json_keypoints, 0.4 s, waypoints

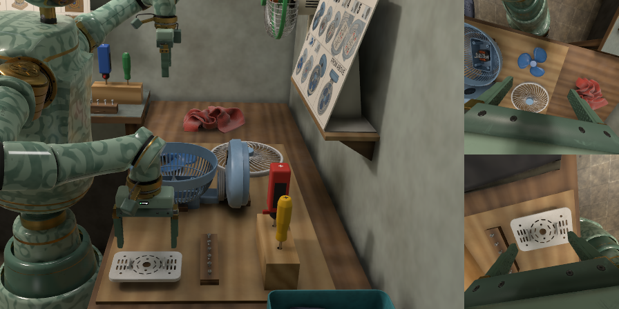R 344 -378 98, 0 -1 -100, -100 1 0, 100. L 351 211 310, 0 0 -100, 0 100 0, 110. Base. Camera 449 -1219 700, 7 90 -43, 100 -6 4
{"right": {"points": [343.7, -376.9, 218.0, 403.6, -378.4, 98.0, 283.7, -377.6, 98.0]}, "left": {"points": [350.3, 210.3, 429.6, 350.7, 275.5, 309.7, 350.9, 145.5, 309.5]}, "base": [0.0, 0.0, 0.000]}

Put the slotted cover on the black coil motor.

{"right": {"points": [340.9, -379.1, 170.8, 400.8, -380.6, 50.8, 280.9, -379.8, 50.9]}, "left": {"points": [350.5, 210.4, 429.7, 350.9, 275.6, 309.8, 351.1, 145.6, 309.5]}, "base": [0.1, 0.0, 0.000]}
